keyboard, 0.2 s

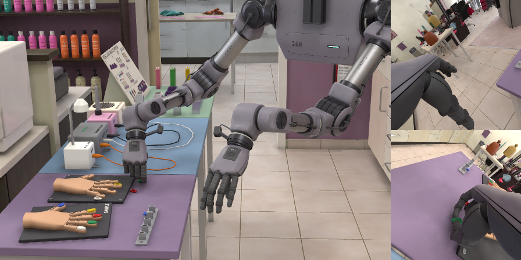R -191 733 1780, 1 100 -2, 4 -2 -100, 0, tips 13 35 108, 22 56 110, 5 45 64, -12 42 57, -28 39 52. L 41 600 1331, -11 99 -9, 48 14 87, 96, tips 15 12 123, 26 -105 124, 5 -106 125, -16 -106 122, -40 -102 103. Base. Camera 739, -1 30 95, 100 2 0

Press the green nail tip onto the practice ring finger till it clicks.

R> x1 thumb 8 -2 1 index 0 1 0 middle 0 -4 4
